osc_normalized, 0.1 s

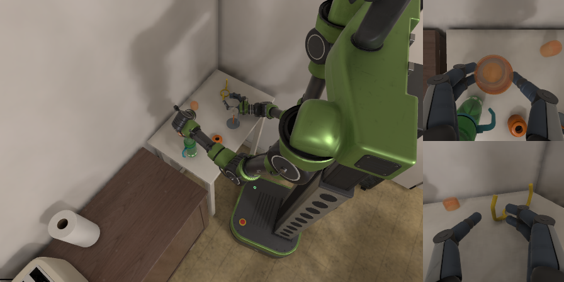R 474 -374 848, 94 -33 -12, -33 -94 0, 42, tips 0 -30 145, 12 29 146, -12 29 146. L 622 -63 927, 44 -15 -88, -32 -95 0, 55, tips 0 37 145, 12 -36 146, -12 -35 146. Camera 158 570 2048, 21 -46 -86, -92 -39 -2

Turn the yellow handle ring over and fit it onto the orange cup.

[0.000, 0.000, 0.000, 0.000, 0.000, 0.000, 0.33, 0.000, 0.000, 0.000, 0.000, 0.000, 0.000, 0.000, 0.000, 0.000, -0.097, -0.089, 0.008, 0.002, 0.003, -0.108, 0.37, 0.000, 0.000, 0.000, 0.000, 0.000, 0.000, 0.000, 0.000, 0.000]
